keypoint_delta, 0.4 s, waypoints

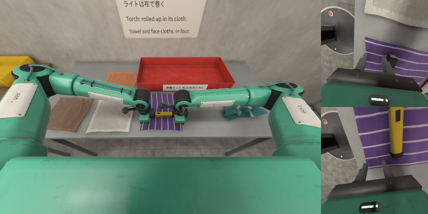R 96 576 291, 1 100 -1, 0 1 100, 44. L -79 570 295, 0 100 1, -1 -1 100, 44. Base. Head 0 55. Camera 626, 0 82 57, 100 0 0

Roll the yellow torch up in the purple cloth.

R498537500498500500498500500 L497540497499500499499500499 B500500500
